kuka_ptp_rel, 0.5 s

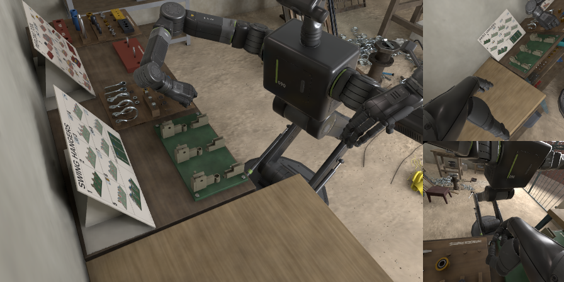R joints 117 48 -113 92 136 -105 -86, 383 -274 55, -28 -31 -91, -74 68 0, 4, tips 18 33 107, 19 59 108, 6 44 67, -10 41 60, -21 40 54. L joints 126 81 -55 109 114 -108 11, 327 366 311, 0 0 -100, -87 49 0, 96, tips 15 12 123, 21 -106 124, 4 -106 125, -13 -107 122, -28 -104 102. Torso joints 174. Base. Camera 999 546 861, -48 -52 -71, -75 67 2

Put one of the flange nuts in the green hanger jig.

R: PTP_REL {A1 1.76, A2 -3.09, A3 1.48, A4 -0.63, A5 5.50, A6 16.53, A7 13.14}
R: GRIP(0.1)
L: PTP_REL {A1 0.45, A2 -0.30, A3 0.29, A4 -0.32, A5 0.09, A6 -0.51, A7 0.20}
SET_torso({t1 -2.2})
